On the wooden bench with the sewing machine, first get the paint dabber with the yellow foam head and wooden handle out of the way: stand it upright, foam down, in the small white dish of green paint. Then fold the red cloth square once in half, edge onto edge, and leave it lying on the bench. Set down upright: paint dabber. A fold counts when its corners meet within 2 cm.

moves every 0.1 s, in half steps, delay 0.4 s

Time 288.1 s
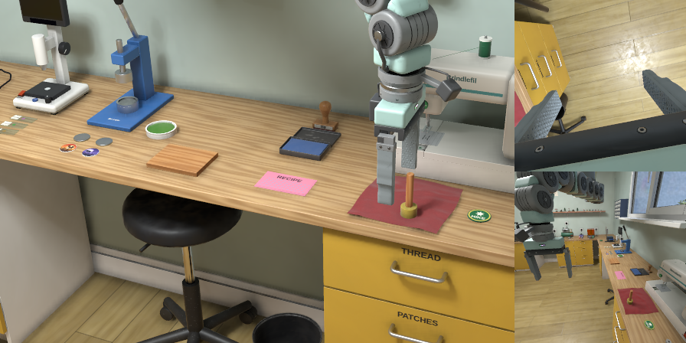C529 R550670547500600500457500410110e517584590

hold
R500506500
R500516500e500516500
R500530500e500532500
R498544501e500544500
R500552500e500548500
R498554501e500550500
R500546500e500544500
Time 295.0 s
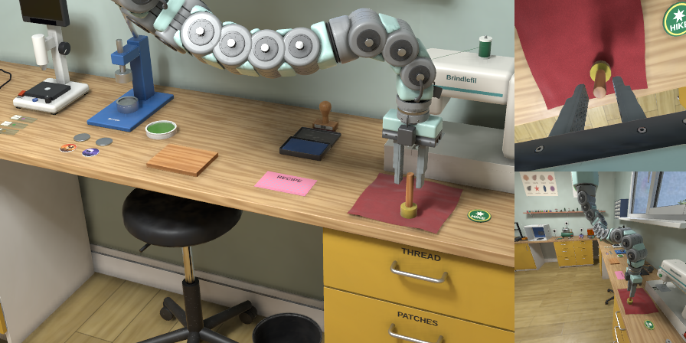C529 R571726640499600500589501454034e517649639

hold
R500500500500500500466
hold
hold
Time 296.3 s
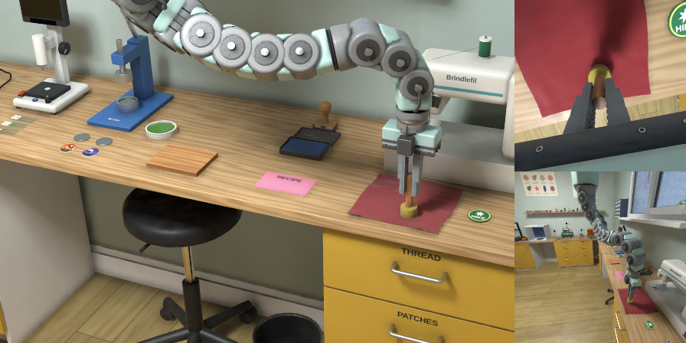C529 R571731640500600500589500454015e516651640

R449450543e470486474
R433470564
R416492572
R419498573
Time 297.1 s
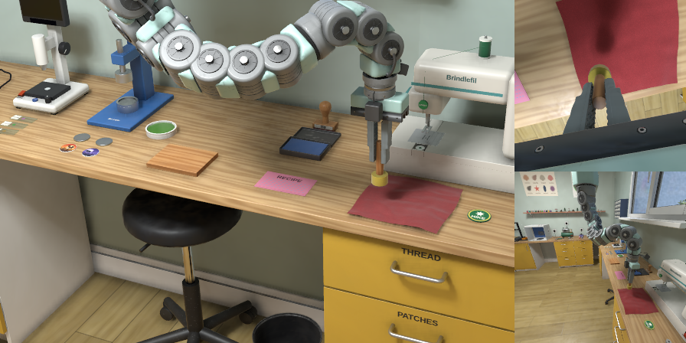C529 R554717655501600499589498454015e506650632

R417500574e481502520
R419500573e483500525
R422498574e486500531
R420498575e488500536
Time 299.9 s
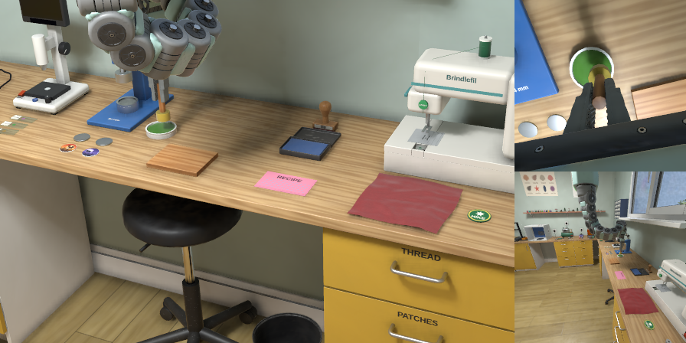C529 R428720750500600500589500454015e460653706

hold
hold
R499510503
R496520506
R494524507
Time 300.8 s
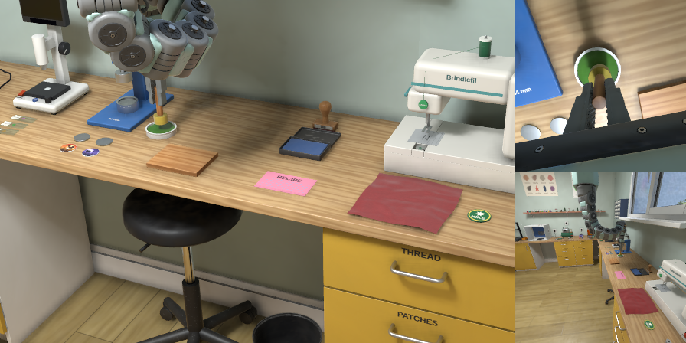C529 R427723751500600500589500454015e458655707

hold
hold
R498502501500500500521
hold
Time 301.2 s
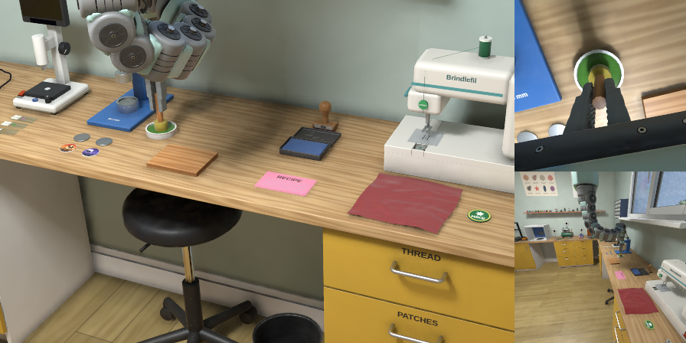C529 R427728752500600500589500454015e456657707

hold
hold
hold
hold
hold
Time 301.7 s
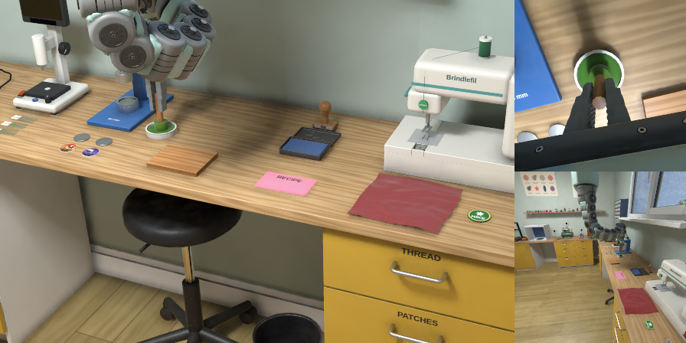C529 R427728752500600500589500454015e456657706

hold
R500492500
R500480500
R500458500e509474509
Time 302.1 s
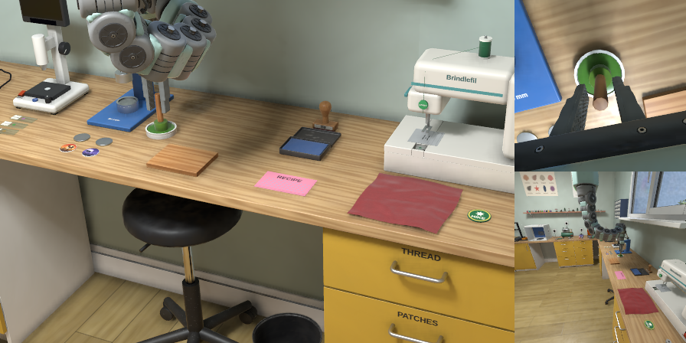C529 R426728752500600500589500454034e456658706

R500432500e516450515
R521426493498500501524e532440507
R554444479e553448482
R582470467e565468459
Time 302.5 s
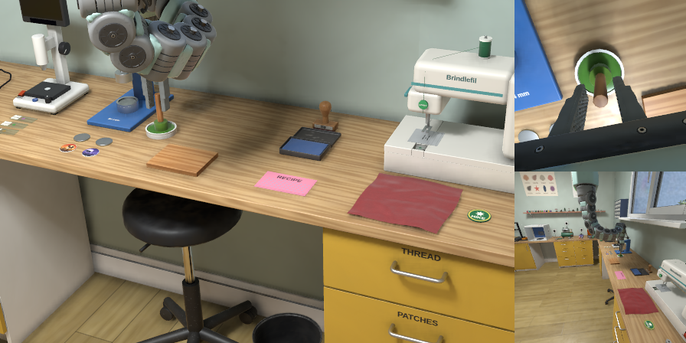C529 R426726752500600500589500454036e456657707

R596492460e567488445
R602504457e564500438
R601506456500498500500e557506434
R600506454e552506432
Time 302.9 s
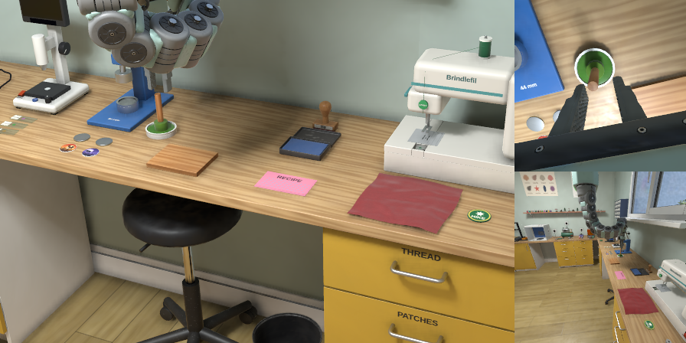C529 R431712750500600501589500454036e463646707

R598506450e547506434
R596506449e541506432
R594506446499500498500e536506430
R591506440e532508430
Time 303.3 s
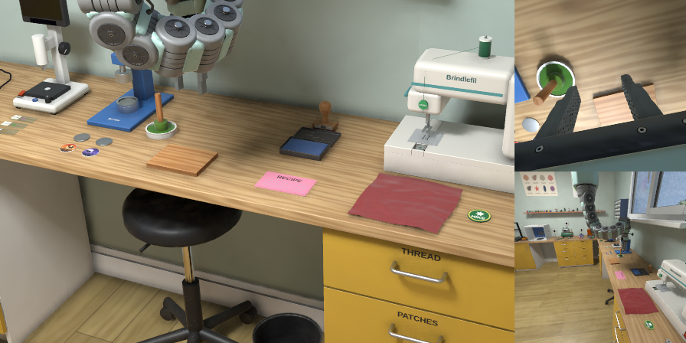C529 R452712741499600500589501455060e477645693

R589506435e528506427
R586506434e525504429
R585506432e521504431
R583506433e518506434
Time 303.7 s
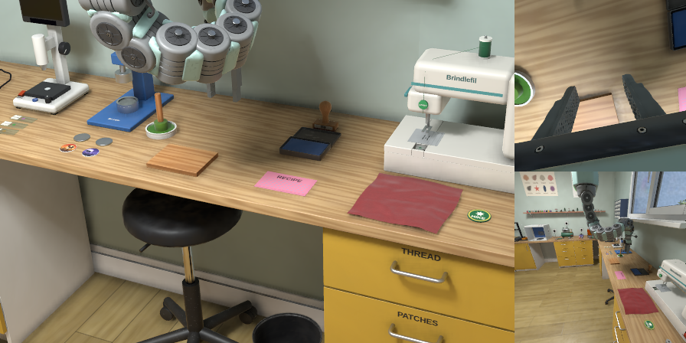C529 R473713730500600501589500455060e487646678

R584506430e516506440
R585506432e513506443
R585506432499498498500e512506450
R583506433e513506457
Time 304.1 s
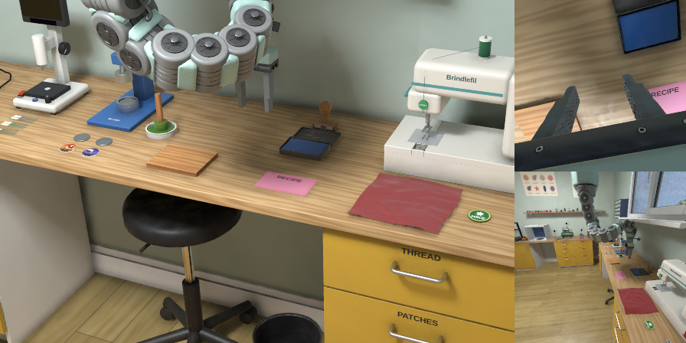C529 R492714716500600500589500455060e492647662

R583506433e515500462
R585504432e514504465
R585504432e516506473
R585506432
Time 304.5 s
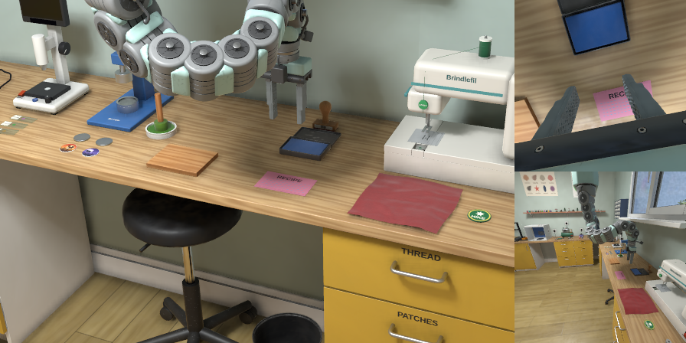C529 R511715701500600500590500456060e496648650

R584506435e520502486
R583506433e522502490
R583506433
R587502431
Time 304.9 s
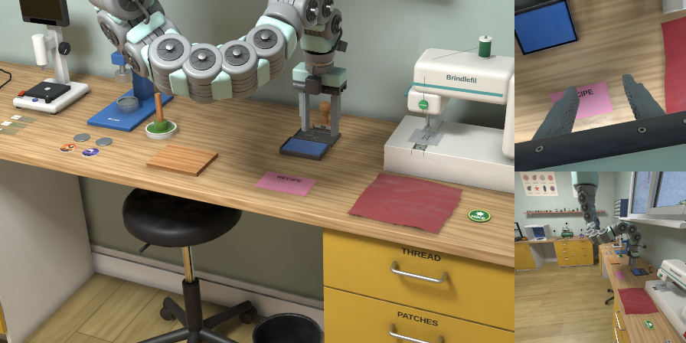C529 R529717686499600500590501456060e499650642

R588502433
R585504436
R581504443
R564504453
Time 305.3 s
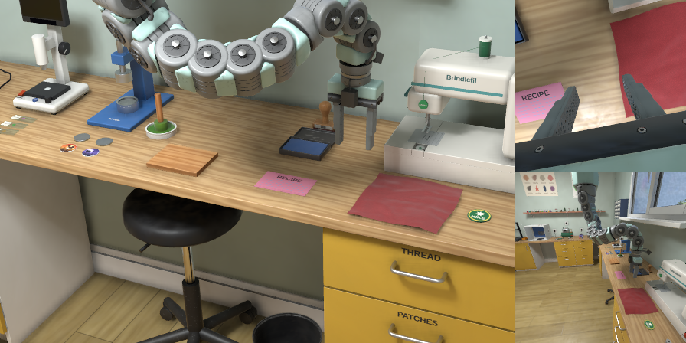C529 R547718671499600500590501456060e504649639

R543500469
R524500485
R511500495497498499500
hold
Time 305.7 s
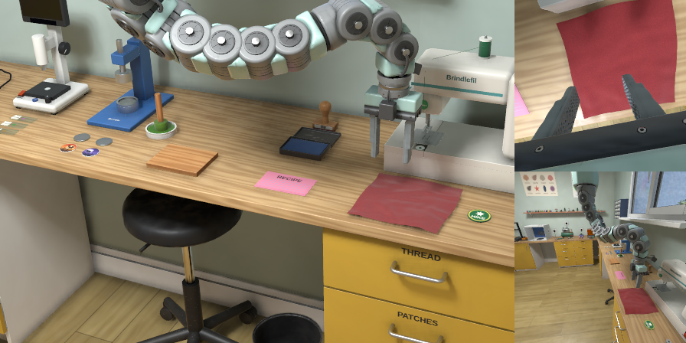C529 R565719657499600501590501456060e513646644

R501498502499500498500
R498500501
hold
hold
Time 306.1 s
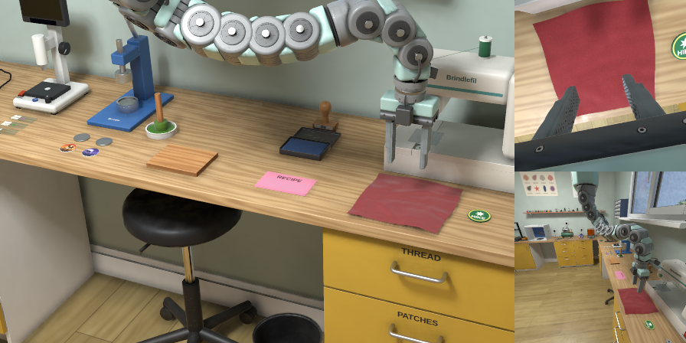C529 R571720652499600500590501457060e517644648

R500512500
R500530500
R500554500
R503574501
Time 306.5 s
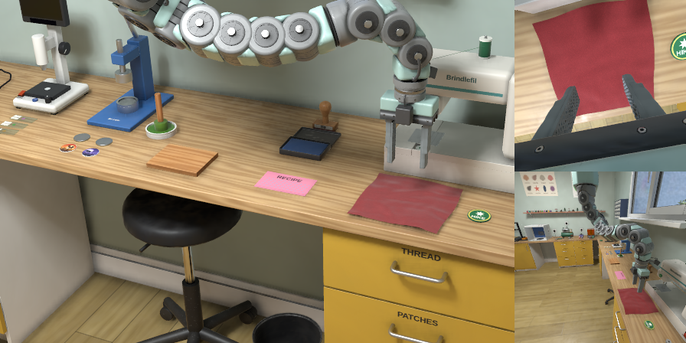C529 R571720653500600500590500457060e517644647

R503578503e505530524
R501570502e505522524
R501550502e502518514
R502534499
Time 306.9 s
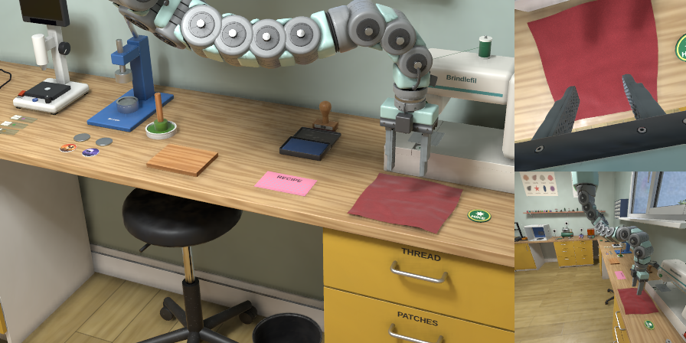C529 R571726652499600500590500457060e517647649

R502522499
R502516499
R502510499
hold
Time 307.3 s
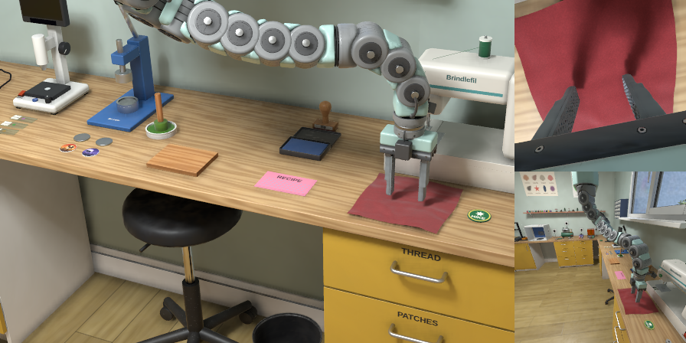C529 R571740653499600500590501456060e519652653

hold
R499504503
R500506500500500500492
hold
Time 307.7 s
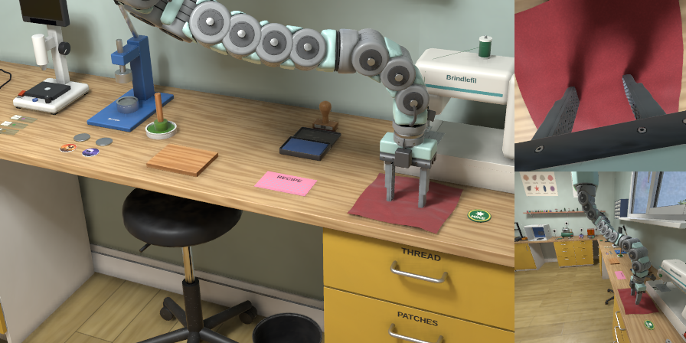C529 R571744652500600500590500457060e519653654

R498506501500500500490
hold
hold
R498506501500500500490
R498506501500500500490
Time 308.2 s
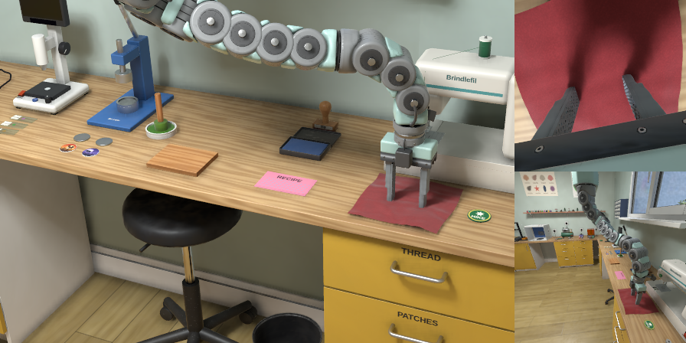C529 R572744652500600500590500457060e519653654

R498506501500500500494
R496506502500500500491
hold
R496506502500500500497
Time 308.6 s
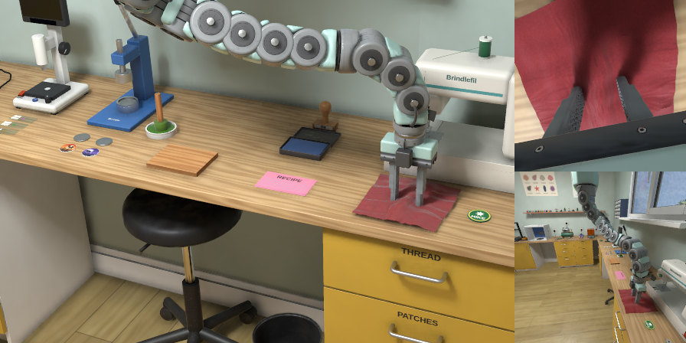C529 R572744652500600500590500456041e519653654

hold
R498506501500500500494
hold
R498506501500500500495
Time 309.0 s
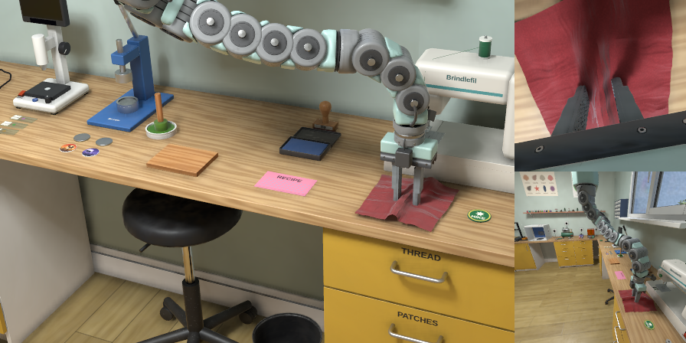C529 R572744652500600500590500456032e519653654

hold
R496506502500500500494
hold
hold
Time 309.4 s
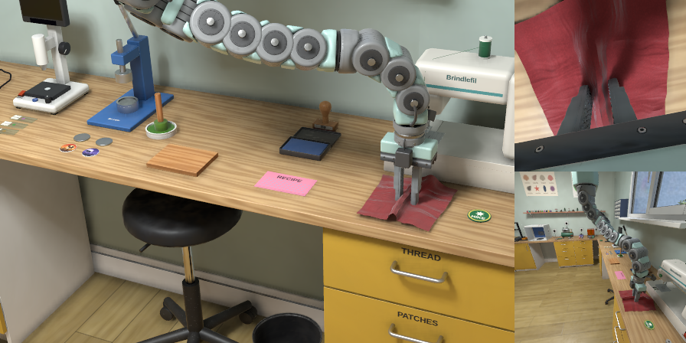C529 R572744653500600500590500456019e519653654

R497506499500500500494
R497506499500500500494
hold
R498506501500500500495
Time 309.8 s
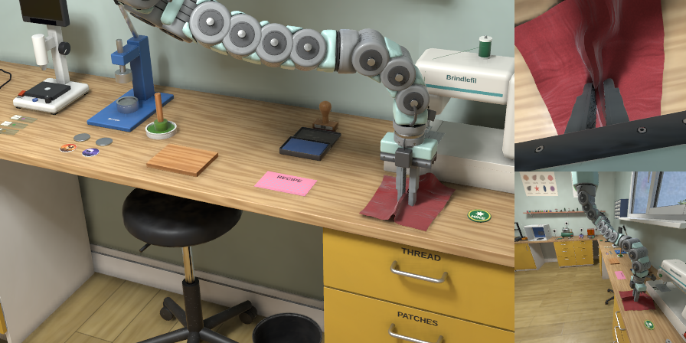C529 R572744653500600500590500456013e519653654

hold
hold
hold
R496506500
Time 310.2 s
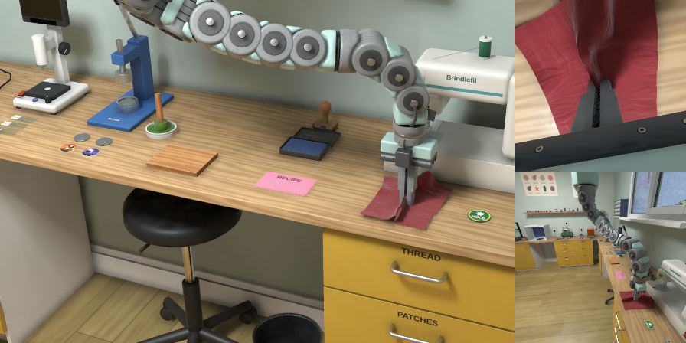C529 R572744653500600500590500456004e519653654

hold
hold
R496494500
R494480501
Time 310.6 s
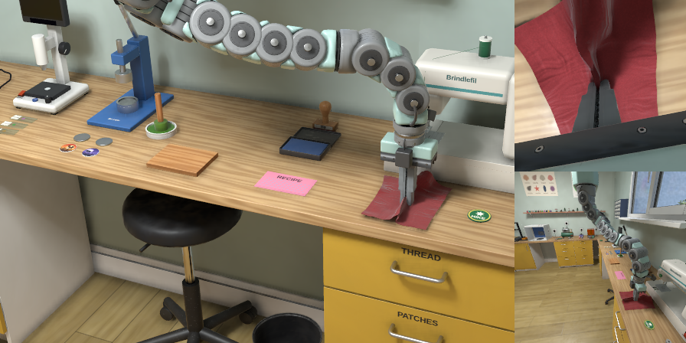C529 R572744653500600500590500456002e519653654

R496454502498500496500
R498434501497500493500e471488470
R491428504494500487500e460486457
R489430505492500484500
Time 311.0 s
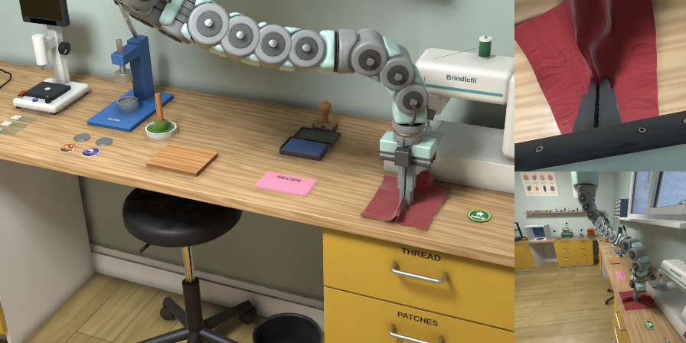C529 R571743653500600500590500456002e518654653

R473450513491500485500
R452482524492500484500
R428514535493500485500
R416530539495500489500e439544473
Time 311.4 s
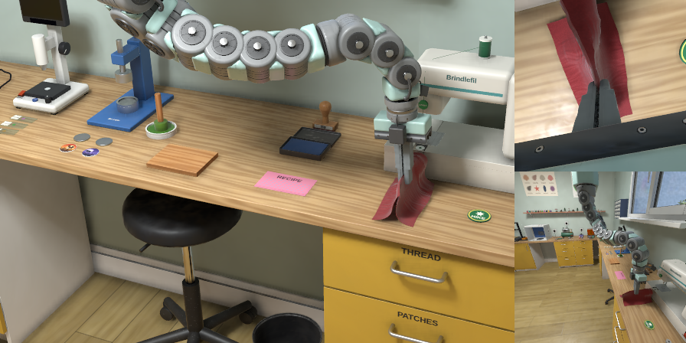C529 R570729653509600496589490456002e511652646

R422532541498500492500
R423532538498500492500
R428534535496500491500
R439536530492502484500
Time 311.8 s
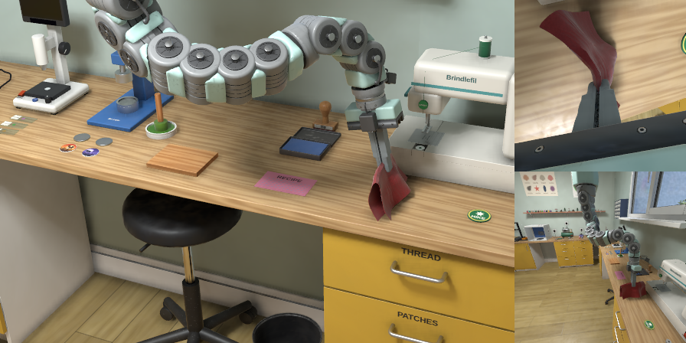C529 R558727659521597489588476458002e500654636

R453534526489500476500
R460534518487500473500e445542519
R472526515487500471500e447544523
R480520509487500473500
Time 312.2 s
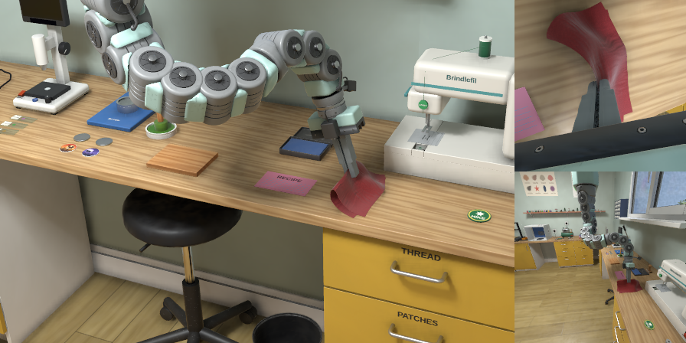C529 R542734667528595486586468459002e488663634

R486516504486500475500
R493510503492500482500
R495504504495500489500
hold
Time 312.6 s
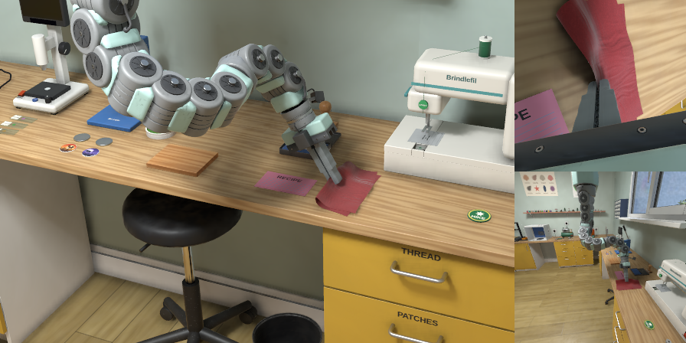C529 R534741671547585477577448463002e476671638

hold
hold
hold
hold
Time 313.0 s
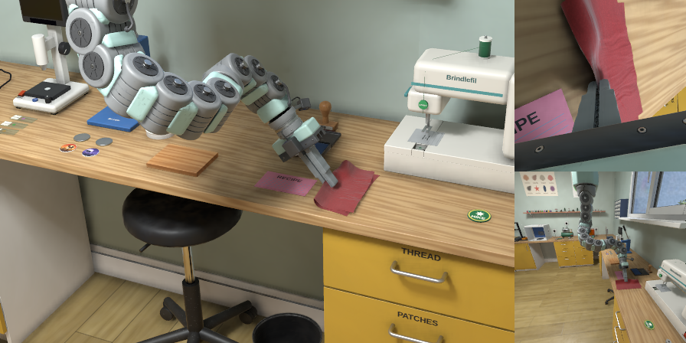C529 R533743671557578473570437466002e472675641

hold
R502500499500500500516
R504498498
R504496498
R504496498
R505496497
R504494498
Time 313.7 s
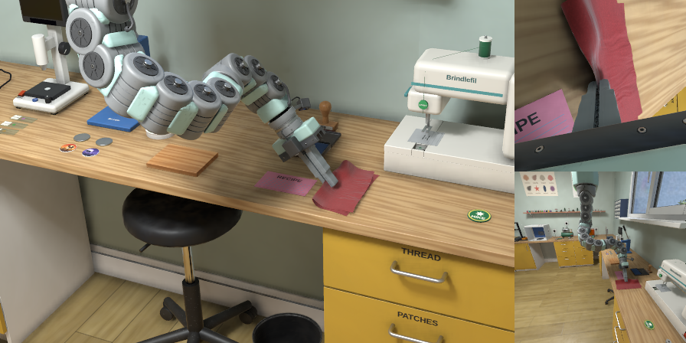C529 R533742671556578473570437466002e472675641

R496490502
R486480504
R477464508502500504500
R474450510504500509540
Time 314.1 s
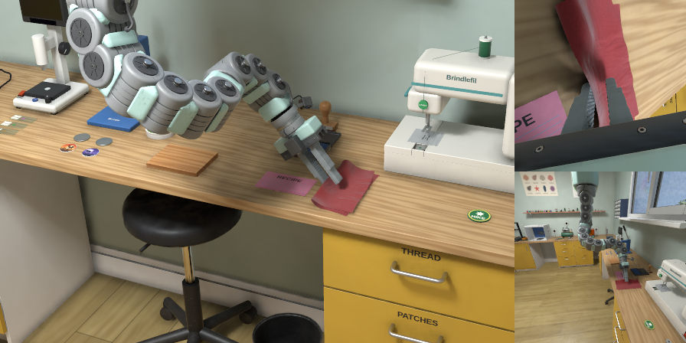C529 R534741671556578473570437466018e472675641

R486448502508502518540
R501454493512502525540e531462481
R513460485513500529540e547454474
R514464483514500531540e552454469
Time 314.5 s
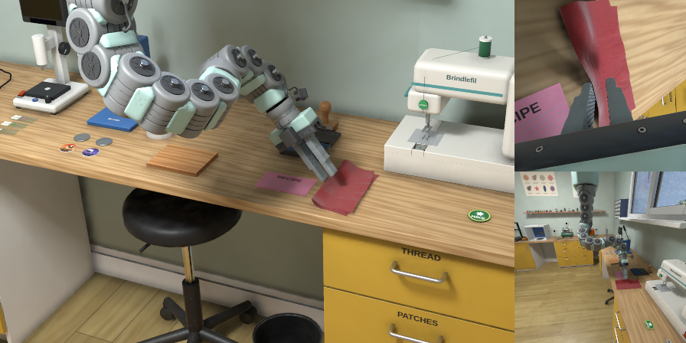C529 R531737672556579473571438466018e471673641

R513462485514500531540e553456471
R513462485514500531540e555456472
R512464483514500531540e556450470
R512464483513500529540e555444470
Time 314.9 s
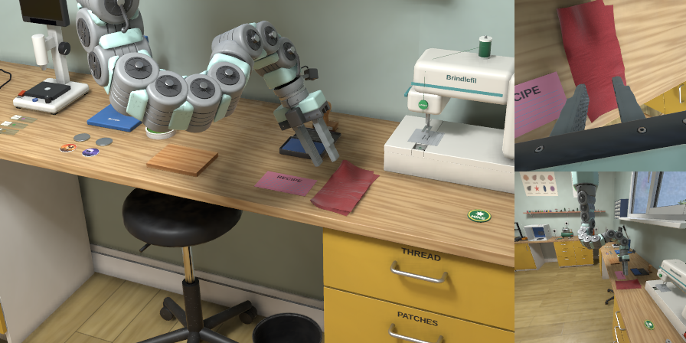C529 R530726671539590481581457461038e477665637

R511464486513500527540e548446476
R509468487512502525540e543456483
R505476491508500518540e528464489
R504486498505500511532e515474495
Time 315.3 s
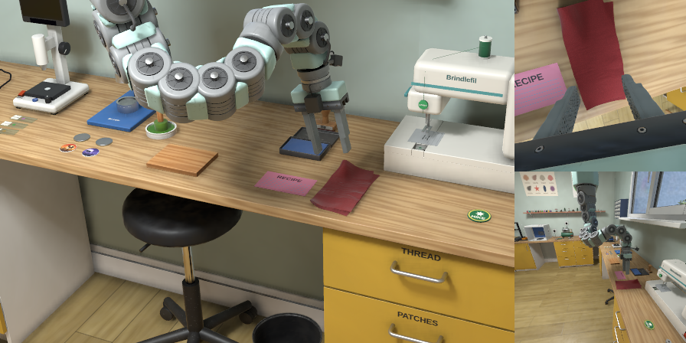C529 R533719668520598490588478458058e488655630

R501496497503500505500
hold
hold
hold
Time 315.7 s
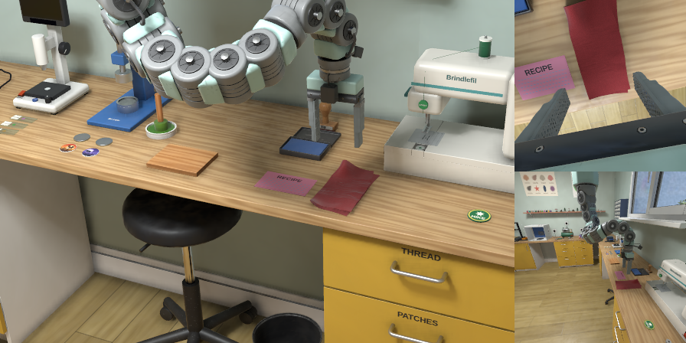C529 R535711665502600499590498457091e497645626

R504504505499504498460
R510512513501508497460e501518513
R520522524505516496460e505528520
R530530532506522495500e503532525
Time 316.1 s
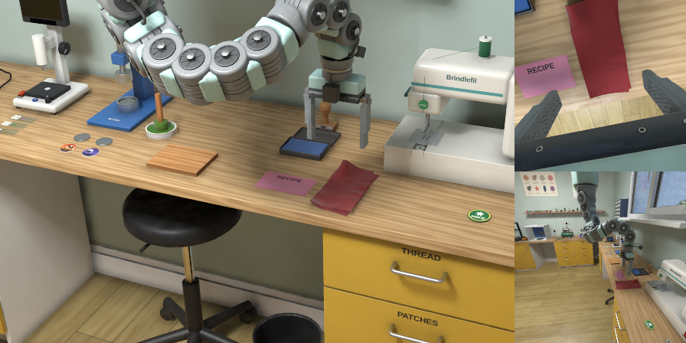C529 R535711665500600500590500456110e498644626

R538538540509528491460e503530530
R541544545509532491460
R543544546508534490460
R544542548510534489463
